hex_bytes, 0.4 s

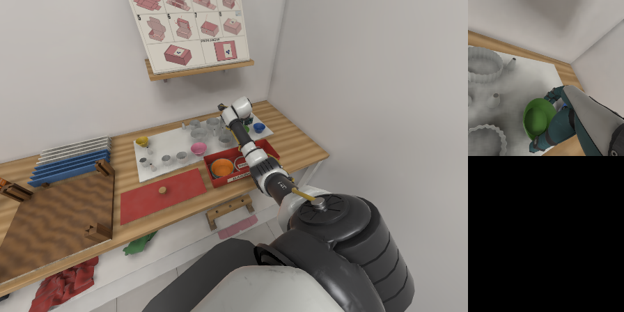R 53 550 693, 0 100 0, 25 0 97, 85, tips 15 -6 125, 24 95 125, 6 94 125, -10 40 64, -21 39 57. Base. Camera 608, 1 75 66, 100 -2 0

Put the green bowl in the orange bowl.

83F58A5B77FC8004F04468008008008008008008008008008017FF7DF7FA8017EC800800800
